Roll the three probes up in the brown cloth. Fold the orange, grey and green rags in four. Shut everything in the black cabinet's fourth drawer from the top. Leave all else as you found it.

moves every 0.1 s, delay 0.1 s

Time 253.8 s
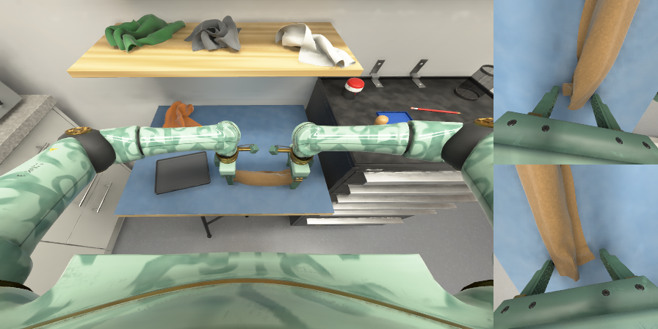C558 R543638322500600501500499600087e603555293 L485638323500600500500500400061e419566299 E500558

hold
R499500499500500500487 L500499500500500500493
L500499499
R500500498500500501475 L500500499500500500488
L500500498
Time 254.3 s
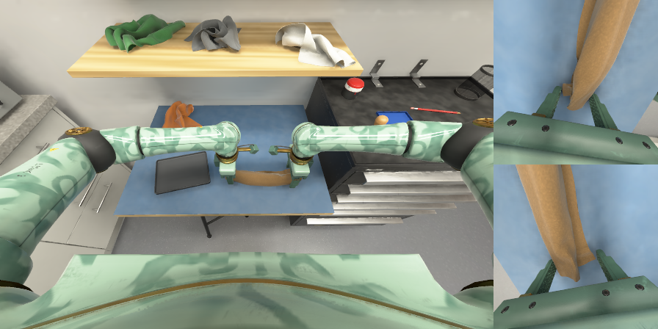C558 R543638322500600500500500600074e602555293 L485638323500600500500500400054e419566299 E500558

R500500498500500500490 L500500498500500500492
R500500498500500500490
R500500499500500500490 L500501499500500500492
R500500498500500500490 L500501498
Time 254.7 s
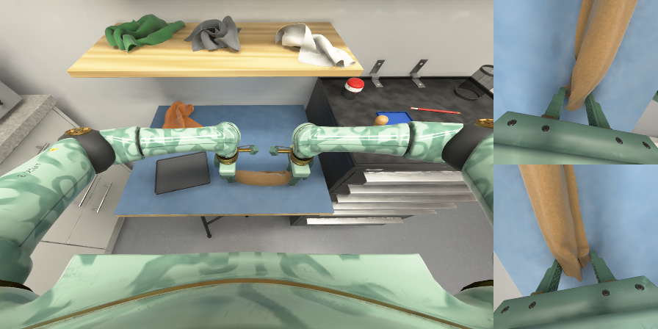C558 R543638321500600500500500600052e603555293 L485638323500600500500500400038e419566299 E500558

R500500498501500500490 L500501498500500500492
R500500498500500500490
R500500499500500500490 L500500499500500500492
R500501499500500500490 L500500498
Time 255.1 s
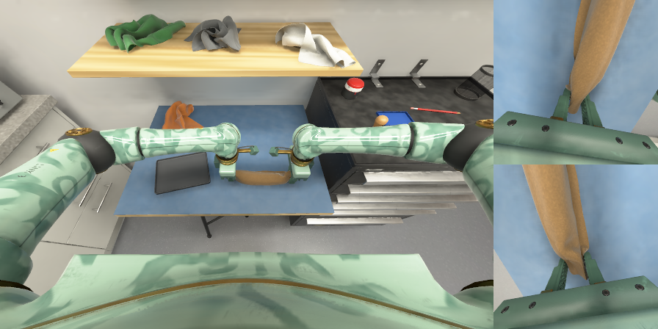C558 R543638321500600500500500600032e603555292 L485638322500600500500500400022e419566299 E500558

R500500498500500500490 L500500499500500500493
R500500498500500500490 L500501498500500500493
R500501499500500500494
R500500499500500500494 L500500498
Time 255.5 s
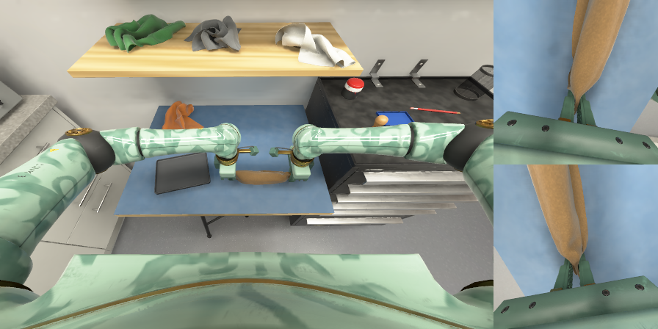C558 R543638320500600500500500600013e603555292 L485638322500600500500500400007e419566299 E500558

R500500498
hold
hold
hold
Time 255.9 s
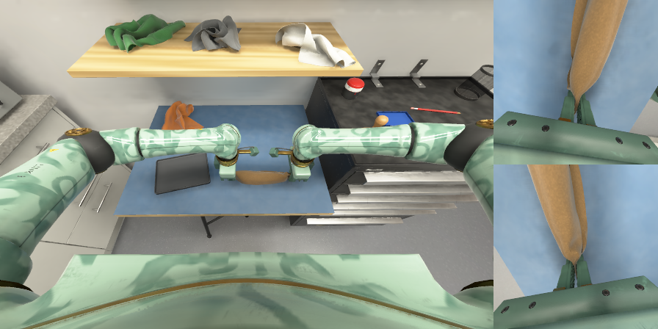C558 R543638320500600500500500600006e603555292 L485638321500600500500500400007e419566299 E500558

R500495500501500500500 L500495500
R500490501 L500490500501499500500
R501484503502500500500 L500484502502499500500
R501482506502501500500 L500482504502500500500
